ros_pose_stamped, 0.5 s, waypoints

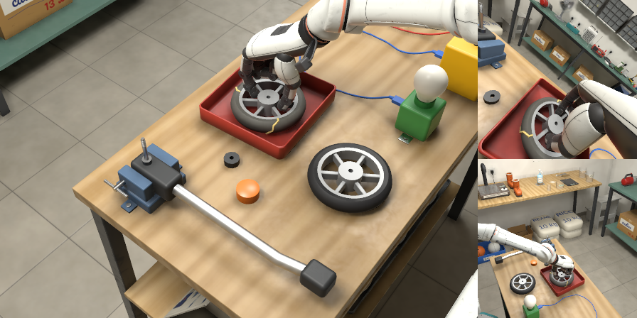R 696 -151 42, -1 0 -100, 99 10 -1, 29, tips 22 33 177, 22 103 178, 9 63 90, -14 60 80, -32 59 73. Camera 171 565 878, 42 -49 -76, -77 -64 -1
pose: {position: {x: 0.6958, y: -0.1510, z: 0.0424}, orientation: {x: -0.669, y: -0.743, z: 0.002, w: 0.003}}
gripper: {position: 0.0285}
thumb: {thumb_x: 0.0217, thumb_y: 0.0333, thumb_z: 0.1768}
index: {index_x: 0.0215, index_y: 0.1028, index_z: 0.1782}
middle: {middle_x: 0.0090, middle_y: 0.0634, middle_z: 0.0898}
ring: {ring_x: -0.0137, ring_y: 0.0604, ring_z: 0.0798}
little: {little_x: -0.0323, little_y: 0.0593, little_z: 0.0726}

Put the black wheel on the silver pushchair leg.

pose: {position: {x: 0.6961, y: -0.1507, z: 0.0532}, orientation: {x: -0.669, y: -0.743, z: 0.002, w: 0.003}}
gripper: {position: 0.0346}
thumb: {thumb_x: 0.0217, thumb_y: 0.0273, thumb_z: 0.1768}
index: {index_x: 0.0216, index_y: 0.1047, index_z: 0.1782}
middle: {middle_x: 0.0090, middle_y: 0.0619, middle_z: 0.1047}
ring: {ring_x: -0.0144, ring_y: 0.0583, ring_z: 0.0906}
little: {little_x: -0.0306, little_y: 0.0563, little_z: 0.0812}
